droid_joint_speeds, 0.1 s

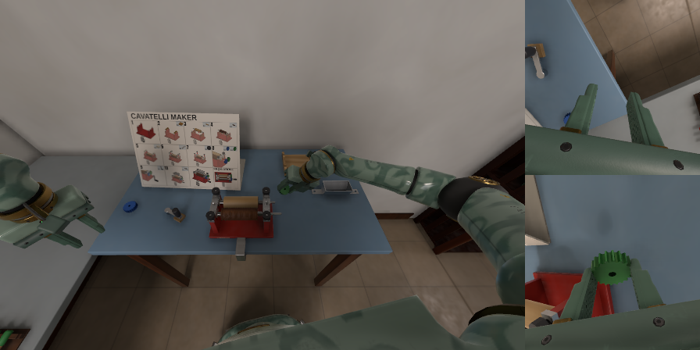R joints 60 47 -74 95 -125 59 37, 524 -178 64, 28 42 -86, -10 -88 -46, 39. L joints 122 74 -124 122 -117 92 -123, 386 351 197, 0 -1 -100, -62 79 -1, 36. Torso joints 337. Base. Camera 144 -15 591, 66 -13 -74, -19 -98 0

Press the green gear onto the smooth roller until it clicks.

[-0.35, 0.29, 0.20, -0.01, 1.20, -0.71, -1.75, 0.99, 0.00, 0.00, 0.00, -0.01, 0.00, 0.00, -0.01, 0.67, 0.000, 0.000, 0.000, 0.00]
